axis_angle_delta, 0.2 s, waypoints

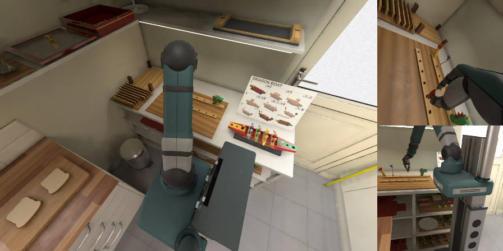R 277 -518 989, -14 -10 -98, 58 -82 -1, 10, tips 15 29 124, 15 64 125, 7 44 67. Base. Head -65 55. Camera -28 107 1671, 24 -52 -82, -91 -42 0

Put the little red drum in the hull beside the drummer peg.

position: 0.0 0.0 0.0; rotation: -0.23 -0.97 -0.09 0.1; gripper: 0.0; thumb: 0.0 0.3 -0.1; index: 0.0 -0.4 -0.1; middle: 0.0 0.0 0.0
base: -4.3 0.0 -0.1
